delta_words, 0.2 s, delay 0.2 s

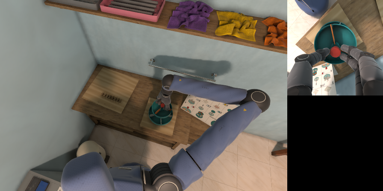R 153 1095 508, 0 100 1, -49 -1 87, 32, tips 0 -28 177, 15 27 178, -15 26 178. Base. Camera 1371, 0 88 48, 100 0 0

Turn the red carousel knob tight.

R right 1 away 1 ccw 44 open 3t500499500i500501500m500502500 B500500500
